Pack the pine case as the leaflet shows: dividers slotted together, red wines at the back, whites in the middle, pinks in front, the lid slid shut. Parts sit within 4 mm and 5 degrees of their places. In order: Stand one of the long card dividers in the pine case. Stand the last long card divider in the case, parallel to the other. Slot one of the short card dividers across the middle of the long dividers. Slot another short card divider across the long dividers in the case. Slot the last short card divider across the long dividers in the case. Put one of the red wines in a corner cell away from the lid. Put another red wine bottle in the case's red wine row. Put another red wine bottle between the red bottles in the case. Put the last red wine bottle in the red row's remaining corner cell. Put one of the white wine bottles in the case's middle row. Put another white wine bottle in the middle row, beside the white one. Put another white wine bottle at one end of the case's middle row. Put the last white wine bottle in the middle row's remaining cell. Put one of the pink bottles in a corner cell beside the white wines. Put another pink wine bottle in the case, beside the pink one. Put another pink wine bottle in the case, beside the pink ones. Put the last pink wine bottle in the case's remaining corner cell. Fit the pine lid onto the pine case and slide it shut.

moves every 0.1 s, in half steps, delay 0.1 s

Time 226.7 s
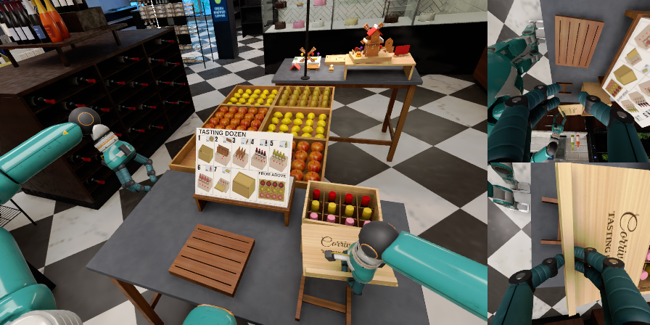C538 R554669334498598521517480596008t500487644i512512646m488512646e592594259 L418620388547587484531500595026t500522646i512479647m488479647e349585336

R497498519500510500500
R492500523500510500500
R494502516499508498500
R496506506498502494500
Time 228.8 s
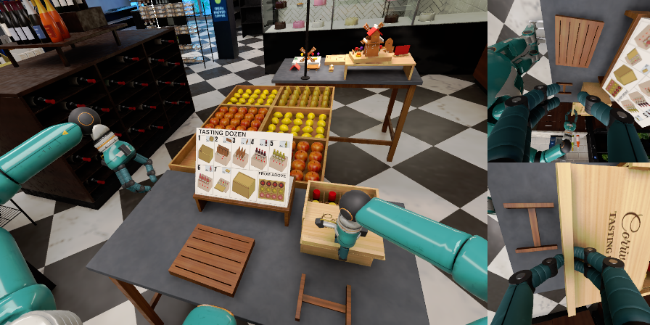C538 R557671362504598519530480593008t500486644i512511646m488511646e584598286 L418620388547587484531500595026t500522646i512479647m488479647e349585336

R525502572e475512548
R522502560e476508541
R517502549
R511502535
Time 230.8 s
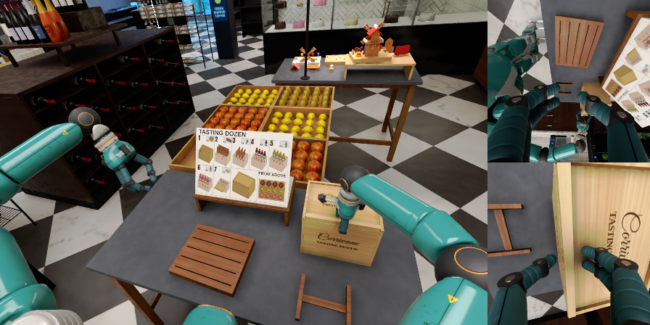C538 R563672381504598521530479593038t500473645i512528647m488529646e577601297 L418620388547587484531500595026t500522646i512479647m488479647e349585336

R500460496i500499500
R506438484i500499500
R516426467
R527426447
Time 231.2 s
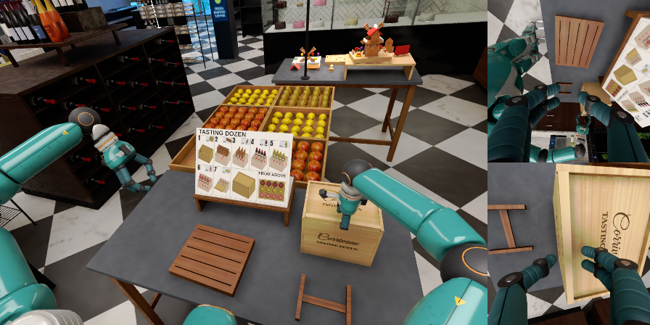C538 R564662378504598521529479593037t500473645i512527647m488527646e579596292 L417620388547587484531500595026t500522646i512479647m488479647e349585336

R536434432e529462431
R541440423
R540440422
R535446430
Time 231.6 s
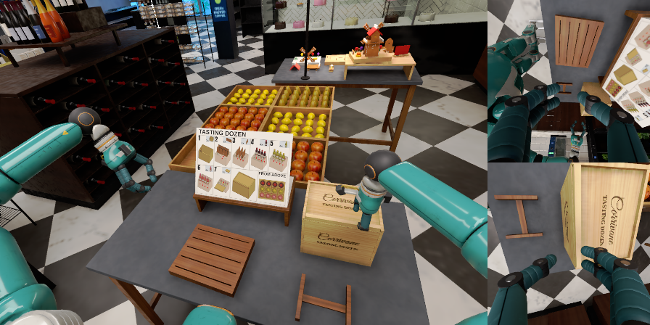C538 R571649365504598521530478593036t500473645i512526647m488527646e585590280 L418620388547587484531500595026t500522646i512479647m488479647e349585336

R531458445
R520472465
R507488486
R501498497
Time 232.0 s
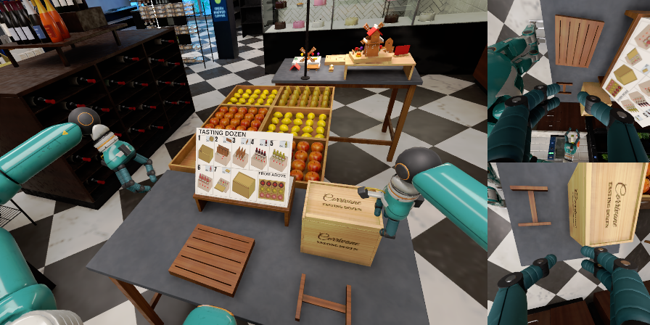C538 R577639353504598521530478593036t500473645i512526647m488527646e588588267 L418620388547587484531500595026t500522646i512479647m488479647e349585336

hold
hold
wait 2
R501500502
hold
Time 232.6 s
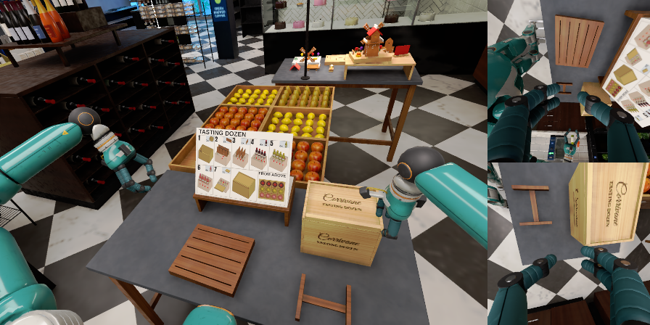C538 R578639353504598521530479593036t500473645i512526647m488527646e588588267 L418620388547587484531500595026t500522646i512479647m488479647e349585336

hold
hold
hold
hold
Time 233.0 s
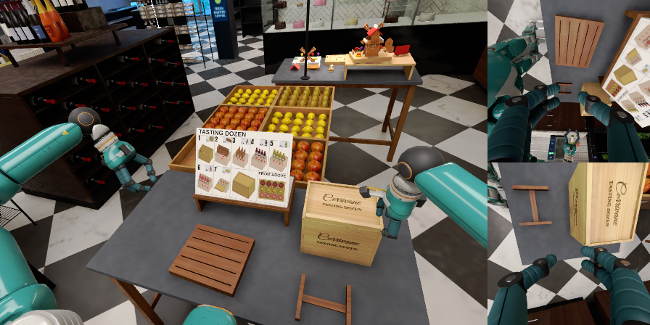C538 R578639353504598521530479593036t500473645i512526647m488527646e588588267 L418620388547587484531500595026t500522646i512479647m488479647e349585336

hold
hold
hold
hold
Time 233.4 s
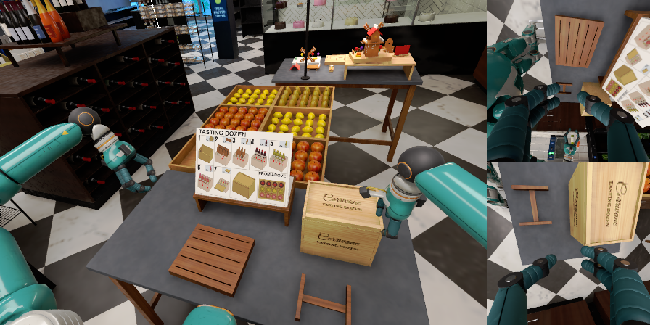C538 R578639353504598521530479593036t500473645i512526647m488527646e588588267 L418620388547587484531500595026t500522646i512479647m488479647e349585336

done
